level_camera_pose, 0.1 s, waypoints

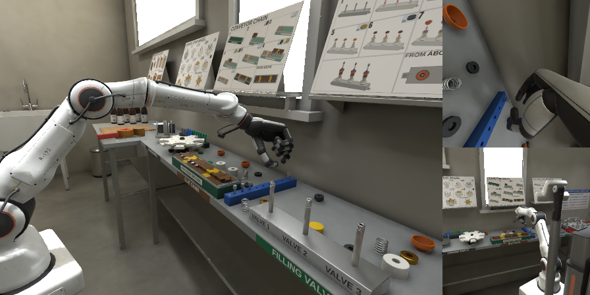R 222 276 816, 42 78 -46, 80 -7 60, 9, tips 25 45 155, 25 89 157, 9 62 105, -14 58 94, -30 55 84. Base. Camera 364, 0 25 97, 100 -1 0
R555569454542578454580493560009t500500500i500500500m500500500r500500500l500500500 B500500500

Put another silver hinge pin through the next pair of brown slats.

R565574455554571455570492571009l500500499
